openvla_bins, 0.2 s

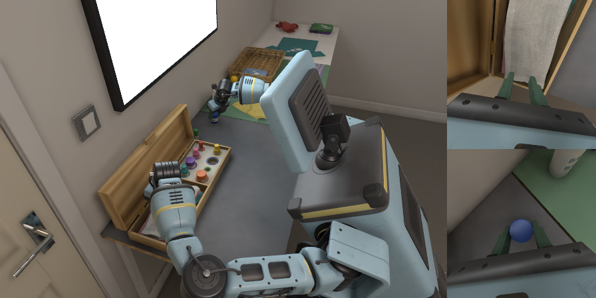R -48 -177 1547, -26 50 83, 77 -41 49, 43. L -204 213 970, -21 69 69, 91 39 -11, 31. Base. Camera 899, -2 -77 -64

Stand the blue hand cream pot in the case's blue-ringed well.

128 128 128 128 128 128 89 128 128 128 128 128 128 71 128 128 128
